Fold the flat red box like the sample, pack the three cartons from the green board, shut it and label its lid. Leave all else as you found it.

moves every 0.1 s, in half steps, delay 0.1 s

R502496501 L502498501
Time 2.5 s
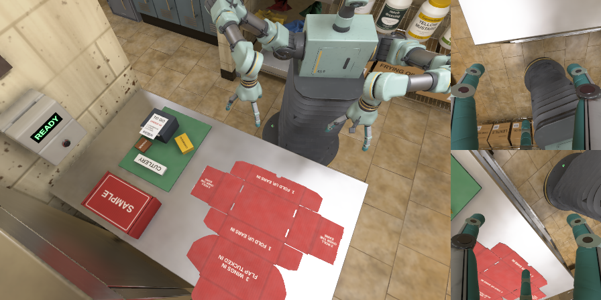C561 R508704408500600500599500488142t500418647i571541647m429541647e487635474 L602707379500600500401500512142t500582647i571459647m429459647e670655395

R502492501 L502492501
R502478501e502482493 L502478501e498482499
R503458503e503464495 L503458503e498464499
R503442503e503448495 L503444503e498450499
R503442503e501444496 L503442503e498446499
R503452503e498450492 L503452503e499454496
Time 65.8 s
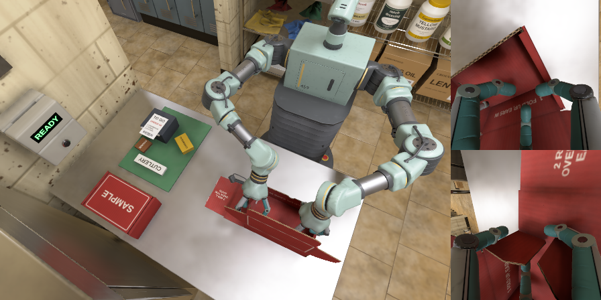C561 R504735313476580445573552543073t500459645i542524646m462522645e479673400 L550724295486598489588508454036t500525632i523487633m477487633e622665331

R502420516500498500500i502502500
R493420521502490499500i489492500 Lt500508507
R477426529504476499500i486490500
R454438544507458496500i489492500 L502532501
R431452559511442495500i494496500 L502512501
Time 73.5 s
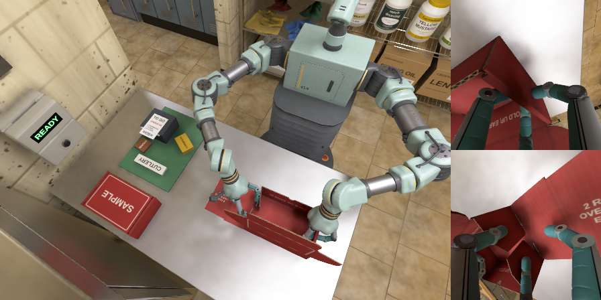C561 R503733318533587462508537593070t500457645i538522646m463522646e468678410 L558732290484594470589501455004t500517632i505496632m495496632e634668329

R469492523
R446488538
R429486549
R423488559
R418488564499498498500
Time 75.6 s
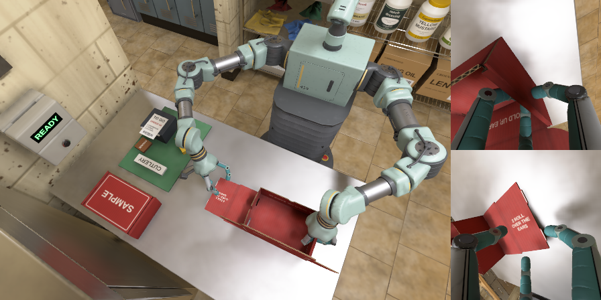C561 R476733340536585462509538592070t500457646i538522646m463521646e453679434 L556729287492598484589500455004t500517632i505496632m495496632e624666330

R515518496 L502492499503500497500
R519508493 L502496501
R524502489
R530498488
R536498486
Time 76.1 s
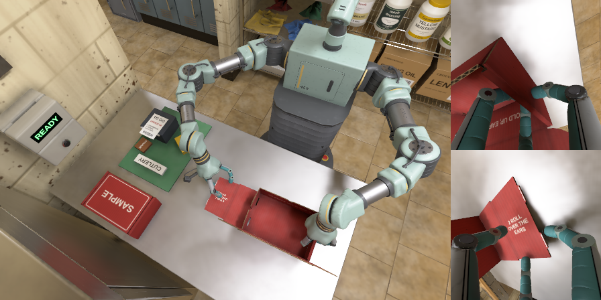C561 R479737338536585462509538592070t500457646i537521645m463521646e454681432 L556728287494599487589500455004t500517632i505496632m495496632e621665331

R536498486
R528498490
Rm500501500
hold
hold
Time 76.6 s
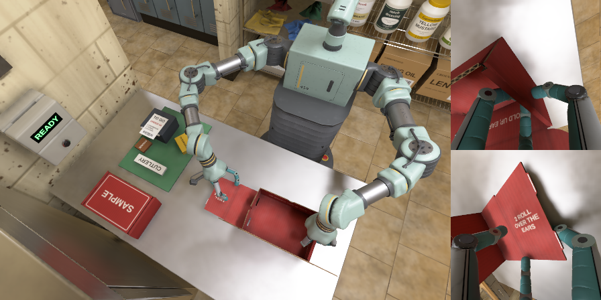C561 R484737336535585462509538592070t500457646i538521645m463521646e455681429 L556728287494599487589500455004t500517632i505496632m495496632e621665331

hold
R502486499499504498500t500493501i506504502m493504501 L504500505498500501500
R501468498499512498500i507505502m491505501 L504502507493500504500
R504438491499528496500i507506502m494503501 L507506510489500505500
R508410483497546497500i504504500m498501500 L508508512485500506500
R518394476496560493500i502502500m501500500 L508508514481500507500e534504497
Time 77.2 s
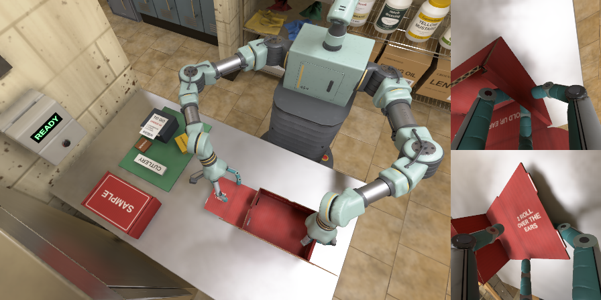C561 R484733335534585460515538591085t500451646i544526647m456525647e455679429 L556729287492598484589500455004t500517632i505496632m495496632e624666330

R527388470493568490500i501500500 L508508514479500508500e532502497
R536392465491568482500i499499500 L506508515478500504500e523498500
R542400463490566478500i498498500 L506510513476500496500
R548412462492564471500i497498499e525456472 L503508510478500489500
R553422458495562468500i496498499 L502502506483500482500
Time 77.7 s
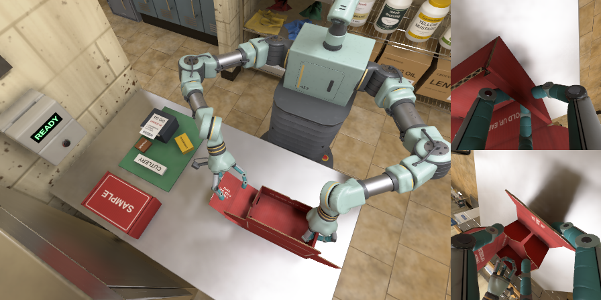C561 R489712328520580444555538574087t500450647i547527647m457526647e457668429 L558731289489595471589497455004t500517632i505496632m495496632e631665330

R559436457498560463500i496498499 L501500504488500478500
R564450455501556460500i496498500 L501498504490500478500
R566468455506556455500i496498500 L501498502490500478500
R566486455509556450500 L501498502490500480500
R559510459515560444500 L501498502495500491500t500480484
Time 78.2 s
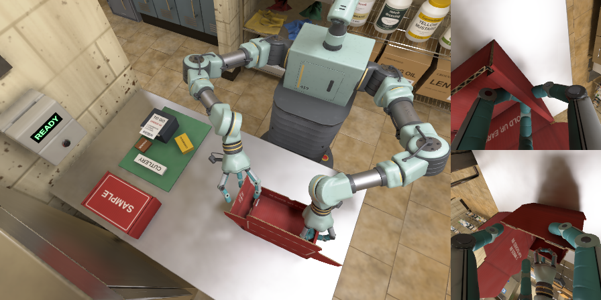C561 R500700319514576436588520543084t500450647i544525646m457526647e464662421 L558732290500592462588482455004t500518633i504496632m494496632e625662331

R550532463523566440500i497500500 L501498502501500504500
R537558469531570439500 L502496501506500513500
R525574472537574446500 L502498501507500519500
R519588478546574462500i500502501 L502498501509500518500
R518590483551572482500 L501496502510500520500
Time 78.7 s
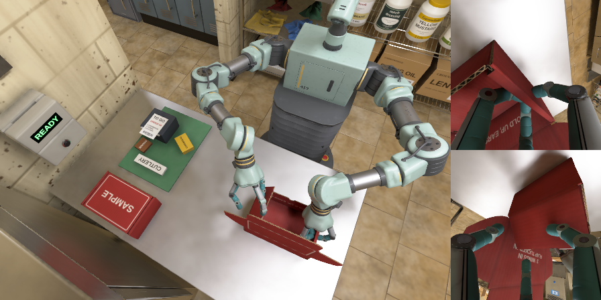C561 R509707311517580442598478498082t500450647i541523646m457526647e471667409 L558732290498593463588484455004t500518633i504496632m494496632e626662331

R517586487548556509500i502502501 L501496502510500520500
R516572491540538530500i502502500 L501496504509500518500
R511546495526518532500i503502500 L501498504506500513500
Ri504501500
hold
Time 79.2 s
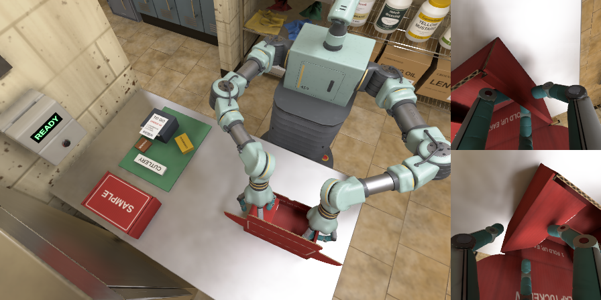C561 R512724308497594466590488457083t500450647i541526646m457526647e488666395 L558732290486594469589499455004t500517632i504496632m495496632e633666330

Ri504499501
L499496502
Ri504498501
Ri504498500
hold
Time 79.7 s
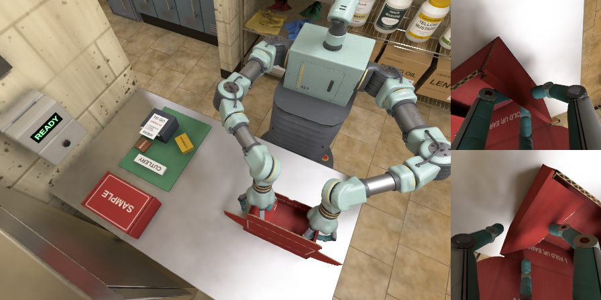C561 R512725308493594468589492456084t500450647i543526647m457526647e491666393 L558732290485594470589500455004t500517632i504496632m495496632e633667330

R499500502t500505500i497497500m504497500
R495504504499496502500
R495510504500496506500t500505500i496497500m504497500
R495516504500498508500t500505497m504497498
R499518504500500508500t500505496i497496500m504498497
R500520506500500508500t500505494i497496499m505497495
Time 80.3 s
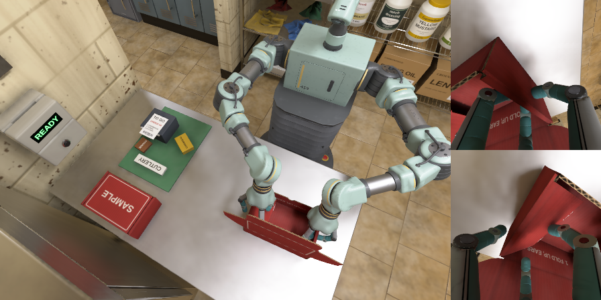C561 R512726308491594468590494457075t500456646i541526647m461522646e491666393 L558732290485594469589500455004t500517632i504496632m495496632e633667330

R500520508500500508500t500505495i496496498m504498494
R500520508t500505494i496496497m504498494
R500518506502502506500t500504495i495496494m504498494
R498518507i496496494m504498494
R498516507501502504500i496496494m504498495
